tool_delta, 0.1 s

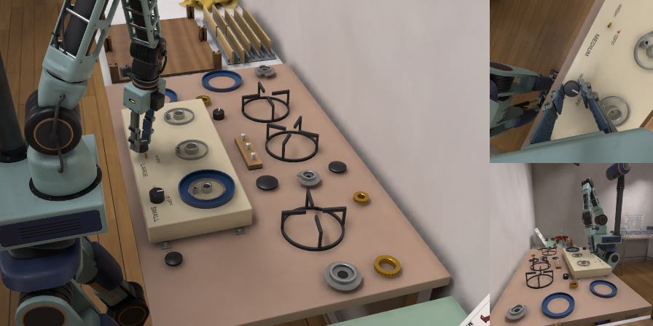R -269 855 1284, -17 98 10, 51 0 86, 34. Base. Camera 966, 0 59 81, 100 0 0

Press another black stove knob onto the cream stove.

R497500500500500500466 B500500500
